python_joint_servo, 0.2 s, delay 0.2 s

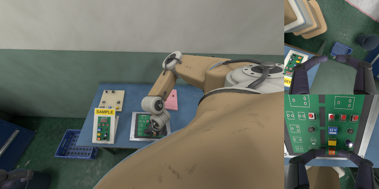R joints 65 29 -121 127 -67 -43 -43, 163 -224 20, 0 0 -100, -67 -74 0, 30, tips 0 -23 130, 0 23 131. L joints 109 43 -118 124 -70 3 60, 320 288 200, 0 0 -100, 31 95 0, 19, tips 0 18 130, 0 -17 130. Torso joints 598. Base. Head -40 53. Camera 73 -47 659, 46 -39 -80, -64 -77 0
right.servo_j([1.138, 0.498, -2.113, 2.208, -1.161, -0.751, -0.746])
right.gripper.move(0.030)
right.move_thumb(0.000, -0.023, 0.130)
right.move_index(0.000, 0.023, 0.131)
left.servo_j([1.909, 0.756, -2.066, 2.164, -1.222, 0.054, 1.046])
left.gripper.move(0.019)
left.move_thumb(0.000, 0.018, 0.130)
left.move_index(0.000, -0.017, 0.130)
torso.move(0.598)
base.move(0.000, 0.000, 0.000)
head.move(-0.697, 0.918)

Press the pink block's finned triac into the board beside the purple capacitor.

right.servo_j([1.238, 0.568, -2.091, 2.337, -1.232, -0.690, -0.673])
right.move_index(0.000, 0.023, 0.130)
left.servo_j([1.909, 0.756, -2.066, 2.165, -1.222, 0.053, 1.047])
head.move(-0.695, 0.918)
